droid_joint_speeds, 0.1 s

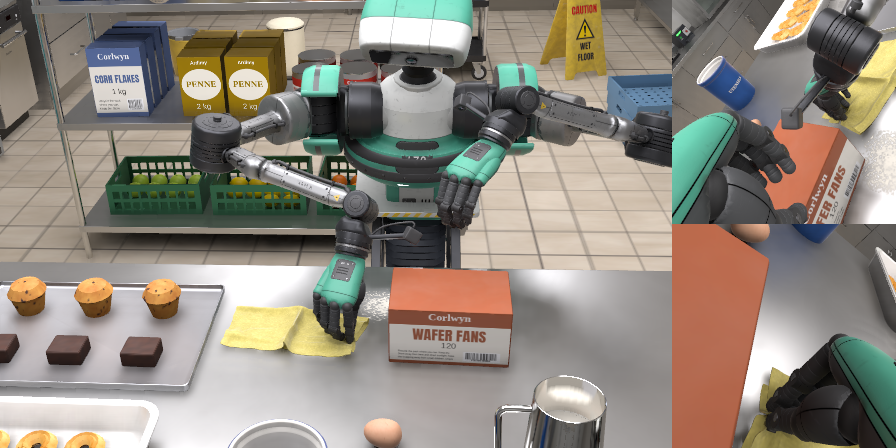R joints 107 40 -104 108 55 -79 92, 555 -119 19, 1 -2 -100, 95 -30 2, 0, tips 15 40 126, 21 52 126, 3 49 126, -12 47 122, -28 49 110. L joints 98 55 -64 124 84 -71 29, 448 67 197, 9 -10 -99, -73 67 -14, 26, tips 15 -26 124, 21 -67 125, 4 -68 125, -13 -68 122, -27 -70 109. Torso joints 224. Camera 1702 -12 872, -87 -9 -48, -8 100 -4

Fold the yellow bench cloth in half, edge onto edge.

[0.01, 0.00, 0.01, 0.00, 0.02, -0.01, -0.01, 1.00, -0.005, -0.075, 0.021, 0.009, 0.054, 0.010, -0.001, 0.063, 0.002, -0.010, 0.051, 0.000, -0.011, 0.042, 0.000, 0.00, 0.00, 0.00, 0.00, 0.00, 0.00, 0.00, 0.73, 0.000, 0.000, 0.000, 0.000, 0.000, 0.000, 0.000, 0.000, 0.000, 0.000, 0.000, 0.000, 0.000, 0.000, 0.000, 0.000]
